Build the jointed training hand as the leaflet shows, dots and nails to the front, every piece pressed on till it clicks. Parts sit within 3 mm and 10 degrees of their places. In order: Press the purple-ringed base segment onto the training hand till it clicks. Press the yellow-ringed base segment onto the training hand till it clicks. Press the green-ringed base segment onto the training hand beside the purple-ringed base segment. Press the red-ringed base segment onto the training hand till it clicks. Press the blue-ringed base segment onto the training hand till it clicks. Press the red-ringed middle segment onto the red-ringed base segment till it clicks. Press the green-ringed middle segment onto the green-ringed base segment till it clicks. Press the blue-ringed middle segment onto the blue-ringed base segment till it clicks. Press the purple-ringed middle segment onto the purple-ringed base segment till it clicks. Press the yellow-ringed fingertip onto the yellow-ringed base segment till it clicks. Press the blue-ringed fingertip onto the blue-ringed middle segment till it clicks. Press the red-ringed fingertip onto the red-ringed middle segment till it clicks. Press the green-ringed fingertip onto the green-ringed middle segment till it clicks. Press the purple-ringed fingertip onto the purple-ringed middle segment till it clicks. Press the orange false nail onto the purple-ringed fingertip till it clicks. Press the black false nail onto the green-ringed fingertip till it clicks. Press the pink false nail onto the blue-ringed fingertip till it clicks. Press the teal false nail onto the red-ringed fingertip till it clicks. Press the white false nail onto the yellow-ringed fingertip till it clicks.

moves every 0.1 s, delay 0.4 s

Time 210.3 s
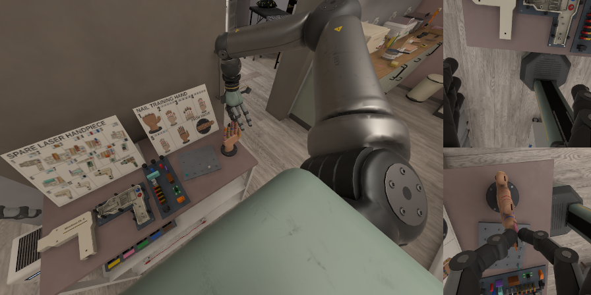C554 R514624386510598486555483418000t500491643i523595635m500509646r477598633e559526350 L376590259501600500582500557126t500576645i523426647m500426647r477426647e384494188 E465553

R500492499i500502498r500501499
R498487497
R487493488
R474503479500501500500i500503497
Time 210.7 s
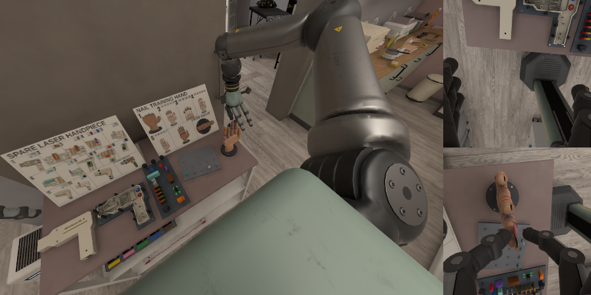C554 R514624385510598486554483418013t500484644i523600631m500514646r477602630e559526350 L376590259501600500582500557126t500576645i523426647m500426647r477426647e384494188 E465553

R467516473500503500500i500504496e483505504
R465526471500504500500i500504496
R465529472500504501500i500504496
R465530472500504501500i500504496
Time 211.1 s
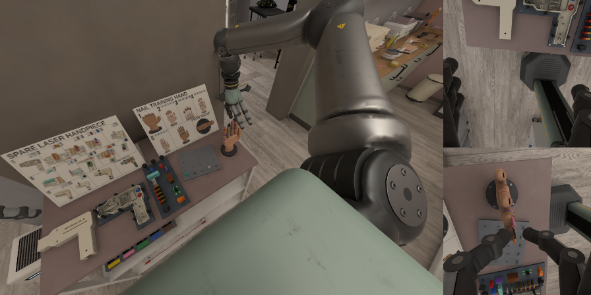C554 R511621384510598486554483418013t500484645i523599632m500514646r477602630e558524350 L376590259501600500582500557126t500576645i523426647m500426647r477426647e383494188 E465553

R466530472501504501500i500504496
R466531472501504501500
R466530472500504501500
R465531472500505501500i500504496e465520500
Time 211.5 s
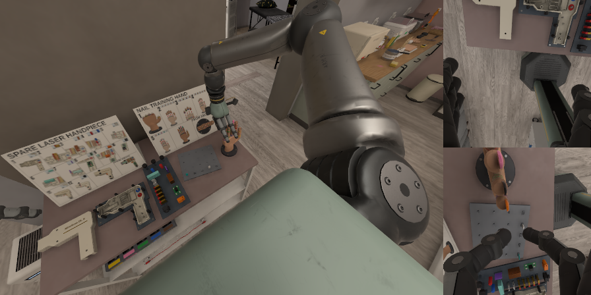C554 R496631372509598485550483415013t500484645i523599633m500514646r477601630e550529352 L376590259501600500582499557126t500576645i523426647m500426647r477426647e384494188 E465553

R465531473501505500500
R465531472501504500500
R466530472500503501500i500504496
R467529473500503501500
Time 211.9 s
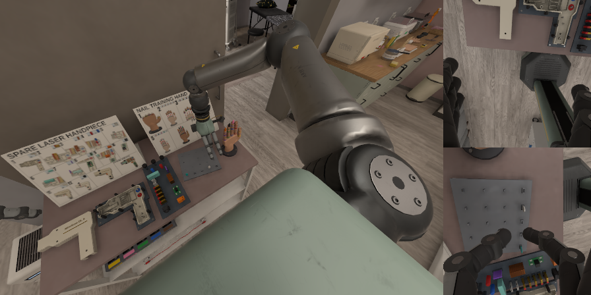C554 R480645360508599485545483412013t500484645i523598633m500514646r477601630e538538354 L376590259501600500582500557126t500576645i523426647m500426647r477426647e384494188 E465553

R472526477501503501500
R478520481501502501500
R484514486i500504496
R491508492500501501500
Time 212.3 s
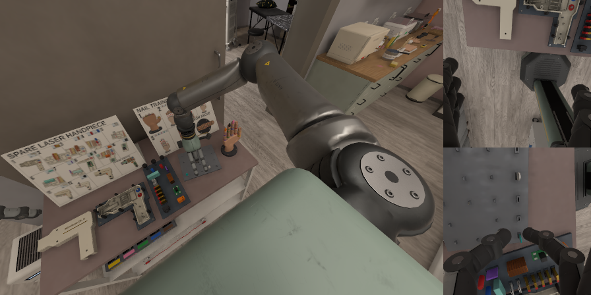C554 R465659348507599485539484409013t500484645i523598633m500514646r477601630e523547352 L376590259501600500582500557126t500576645i523426647m500426647r477426647e384494188 E465553

R497504496
Ri500507494
hold
Ri500504496
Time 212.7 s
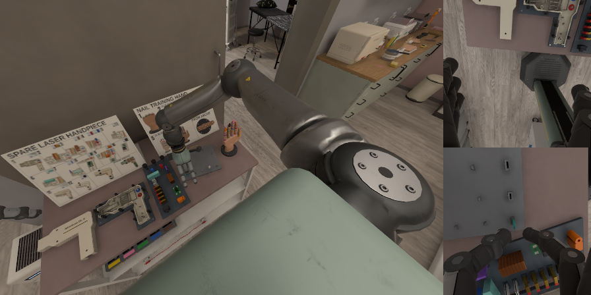C554 R454668340506599486536484408013t500484645i523598633m500514646r477601630e512555349 L376590259501600500582499557126t500576645i523426647m500426647r477426647e384494188 E465553

Ri500501499
hold
Ri500503497
R502499501i500503497
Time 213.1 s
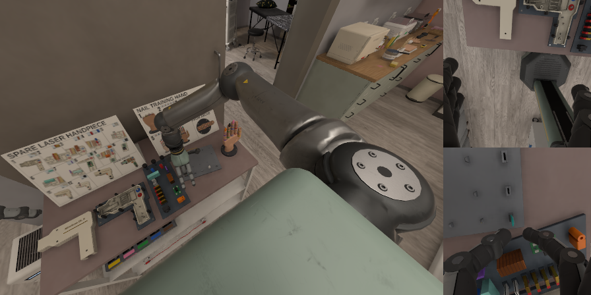C554 R453670339505599485536484408013t500484645i523602630m500514646r477601630e511556348 L376590259501600500582499557126t500576645i523426647m500426647r477426647e384494188 E465553

hold
hold
hold
R501505499
R501510499
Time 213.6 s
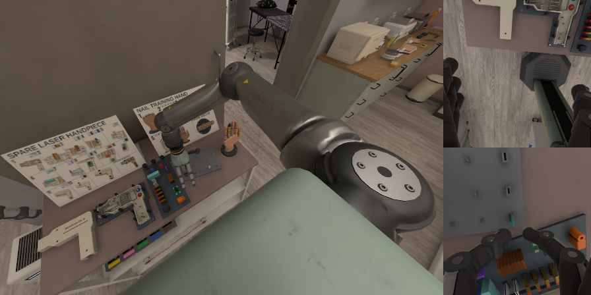C554 R453670339505599485536485408013t500484645i523601631m500514646r477601630e511556349 L376590259501600500582499557126t500576645i523426647m500426647r477426647e384494188 E465553

R502512500500499500500
R502512500
R501510499
R501506500
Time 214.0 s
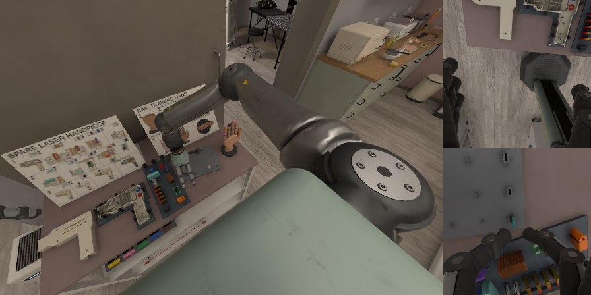C554 R453671339505599485536484408013t500484645i523601631m500514646r477601630e511557349 L376590259501600500582499557126t500576645i523426647m500426647r477426647e384494188 E465553

R501503500
hold
hold
Rt500502500i500502498m500499500
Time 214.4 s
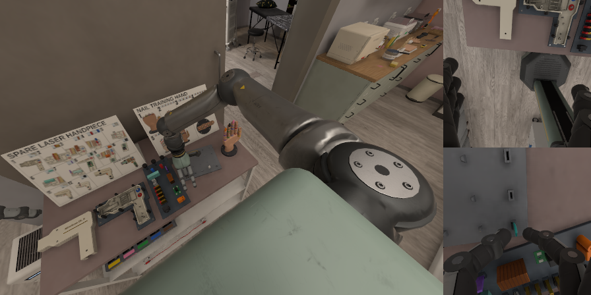C554 R453676339506599485537484408013t500484645i523601631m500514646r477601630e510560348 L376590259501600500582499557126t500576645i523426647m500426647r477426647e384494188 E465553

Rt500505500m500496500
hold
Rt500505500m500495500
Rt500505500m500495500
Rt500505500m500495500
R502498500t500505500m500495500
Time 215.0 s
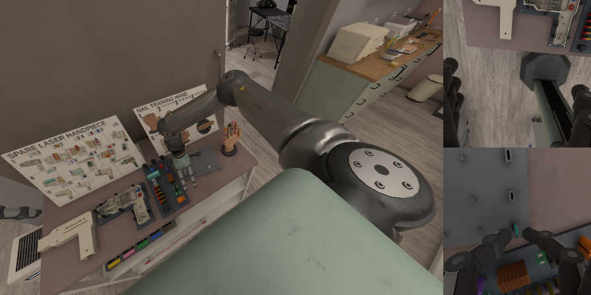C554 R453677339506599485537484408010t500485645i523600631m500513646r477601630e510561347 L376590259501600500582499557126t500576645i523426647m500426647r477426647e384494188 E465553

R502492500t500503499i500502498m500495498r500501499
R503485500t500507496i500499500m500488493r500498501
R509474505t500511493i500496503m500481489r500495504e508480506
R516466512500499500500i500494504r500493506
